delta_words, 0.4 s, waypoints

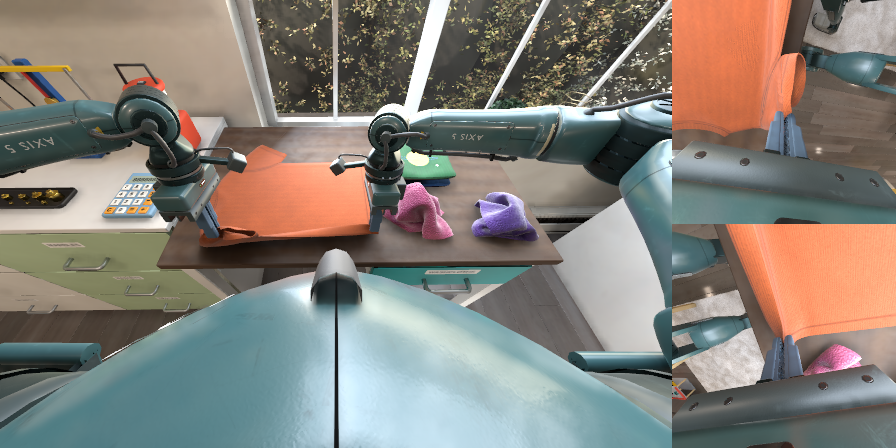R 86 407 290, 0 98 -21, -2 21 98, 4. L -238 359 243, 0 98 -18, 2 -18 -98, 3. Base. Head 0 54. Camera 1239, 0 81 58, 100 0 0

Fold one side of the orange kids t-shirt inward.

R left 1 up 1 away 20 tipnear 7 close 3 L left 2 up 9 away 66 tipnear 6 close 2
